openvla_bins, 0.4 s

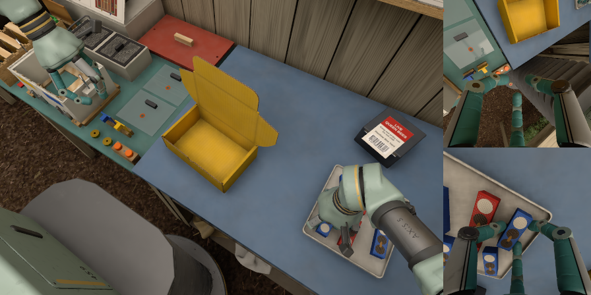R 262 179 687, 5 46 88, -82 -49 30, 42, tips 0 -30 146, 25 14 147, -24 14 147. L -289 -126 630, 38 65 66, 78 16 -60, 34, tips 0 25 147, 21 -12 147, -22 -13 147. Base. Camera 1524, -5 -47 -88

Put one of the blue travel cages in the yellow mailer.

128 128 128 128 128 128 62 128 127 128 124 126 128 127 128 128 128 128 128 128 128 128 62 128 128 128 128 128 128 128 128 128 128 128 128
